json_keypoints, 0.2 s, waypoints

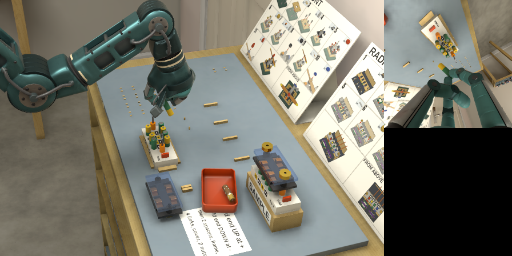R 532 -155 1002, 25 43 -87, -4 90 43, 19, tips 0 29 105, 10 6 153, -10 6 153. Base. Camera -174 -954 1737, 56 57 -61, 72 -69 2
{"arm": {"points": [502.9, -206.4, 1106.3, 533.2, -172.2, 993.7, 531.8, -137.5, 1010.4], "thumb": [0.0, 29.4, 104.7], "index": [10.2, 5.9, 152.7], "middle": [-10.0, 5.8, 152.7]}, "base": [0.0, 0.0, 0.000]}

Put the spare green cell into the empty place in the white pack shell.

{"arm": {"points": [490.6, -208.1, 1090.4, 522.3, -154.5, 987.2, 523.3, -134.9, 1000.4], "index": [-0.6, -0.4, 146.9], "middle": [1.5, -0.9, 146.1]}}
